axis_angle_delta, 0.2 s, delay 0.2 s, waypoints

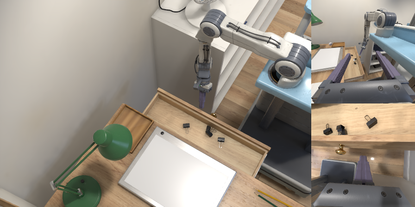R 404 -469 25, 44 25 -86, 1 -96 -27, 0. L 521 78 412, -27 -95 -18, -96 25 13, 80. Camera 1153 -173 1630, -35 -28 -89, -54 84 -5

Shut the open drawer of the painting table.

right position: 0.8 1.5 -0.7; rotation: 0.14 -0.84 0.53 4.6
left position: 0.0 0.0 0.0
